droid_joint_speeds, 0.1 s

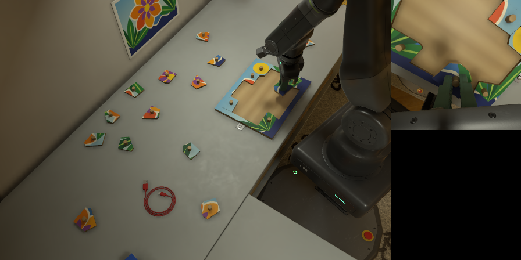R joints 87 32 121 2 27 -51, 11 -310 79, 1 -1 -100, -62 -79 0, 11. Torso joints 468. Base. Camera 653 114 937, -30 -47 -83, -77 63 -8

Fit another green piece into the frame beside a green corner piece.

[0.38, 0.16, 0.01, 0.03, -0.18, -0.95, 1.00, 0.000, 0.000, 0.000, 0.00]
